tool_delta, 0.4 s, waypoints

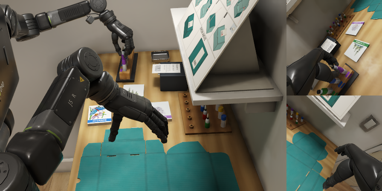R -41 545 681, 0 100 0, 100 0 9, 96, tips 15 -12 123, 21 106 124, 4 106 125, -13 107 122, -28 104 102. L -117 681 1396, 0 100 0, -91 0 41, 8, tips 17 -36 124, 24 -60 126, 6 -58 125, -10 -42 57, -22 -41 51. Base. Camera 807, -3 54 84, 100 5 0

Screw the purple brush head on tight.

R500501500 L498499500500500560492t499485495i498509497m500506498r500498499l500500500 B500500500
